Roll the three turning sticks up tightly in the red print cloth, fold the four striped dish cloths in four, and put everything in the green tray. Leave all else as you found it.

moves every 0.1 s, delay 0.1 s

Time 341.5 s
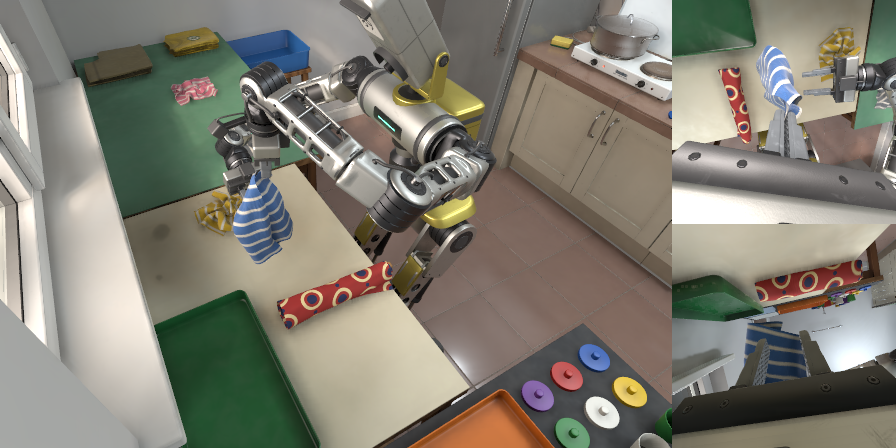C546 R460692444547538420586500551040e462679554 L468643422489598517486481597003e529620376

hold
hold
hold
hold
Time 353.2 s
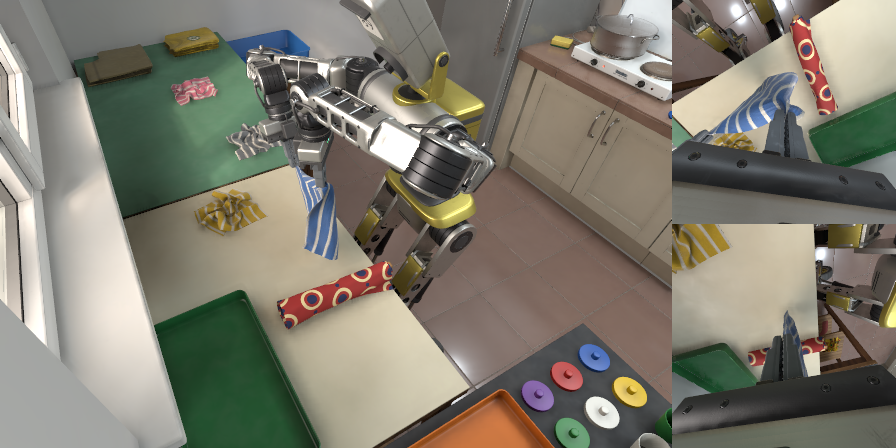C546 R480674471519596479588492547002e451645548 L499660432508600501486502401003e542604377

R517493519510498500500 L521516514501482495500e503496502
R518493518510498499500 L521515514500482495500
R517493517509498499500e499489495 L520514513500482495500
R516493516509499499500e500486494 L519513512501482495500
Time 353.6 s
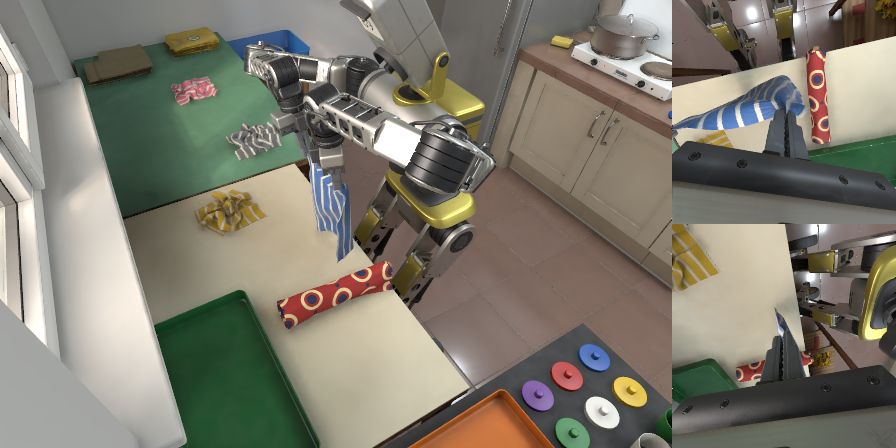C546 R488671479520598493587486548002e451640546 L508666438515599504513502401003e543602378

R514494514510499499500e499489490 L516512510501481495500
R512495511510498500500 L513510509500481495500
R508497508509498500500 L510507507500482495500
R505498505508498499500 L507504504500483495500
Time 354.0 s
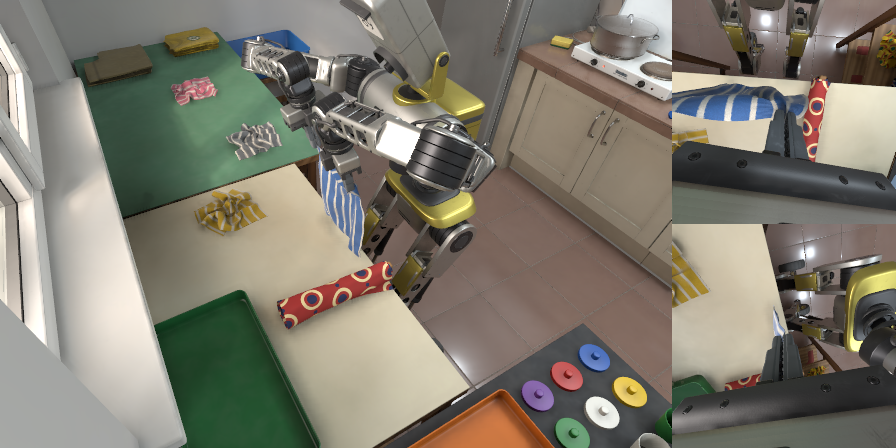C546 R493669484520598507586479547002e450636541 L514671441520598509539501408003e543601379

R502499502505499499500 L503502501500489497500
hold
hold
hold
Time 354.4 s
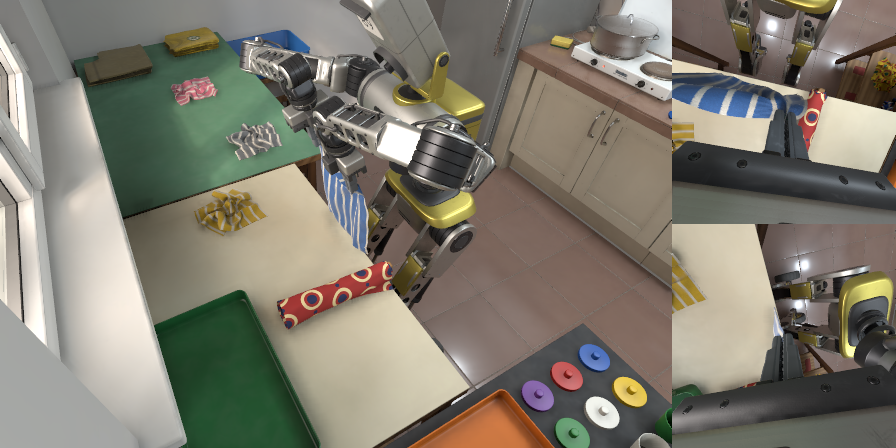C546 R493669484521597511585476547002e450636539 L515671442522597511548499412003e544601378

hold
hold
hold
hold
